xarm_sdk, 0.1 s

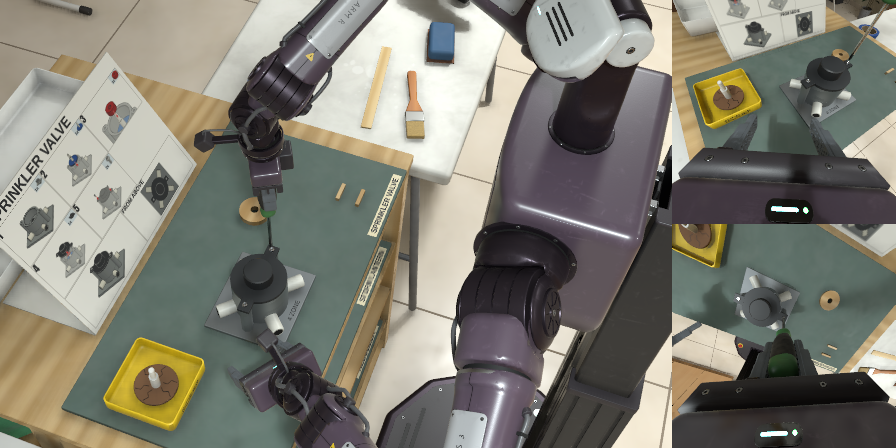R 492 -8 258, -3 -2 -100, 48 -88 0, 29. L 423 218 130, 63 -43 -65, -57 -82 0, 76. Base. Camera 91 801 1434, 19 -55 -81, -94 -35 1
right.set_servo_cartesian([491.8, -7.8, 257.7, 179.9, 2.0, 28.9])
right.set_gripper_position(223)
left.set_servo_cartesian([422.7, 218.3, 130.2, -179.8, -49.7, -34.7])
left.set_gripper_position(584)
base.move(0.0, 0.0, 0.0)

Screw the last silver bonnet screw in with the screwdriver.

right.set_servo_cartesian([492.3, -8.5, 257.8, 179.9, 1.8, 54.7])
right.set_gripper_position(3)
left.set_servo_cartesian([422.8, 218.2, 130.2, -179.7, -49.7, -34.7])
base.move(0.0, -0.1, 0.0)
